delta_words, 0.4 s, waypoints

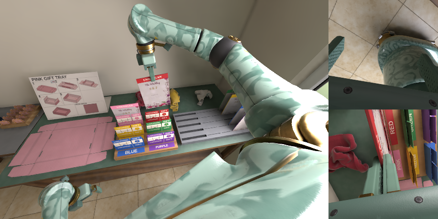R -54 284 455, 10 99 2, 18 0 -98, 3. L -382 699 35, 0 100 0, 85 0 53, 110. Base. Head -32 48. Camera 1435, 0 74 67, 100 0 0

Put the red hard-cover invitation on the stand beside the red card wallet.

R left 10 down 4 tipaway 0 close 3 L right 0 B500500500
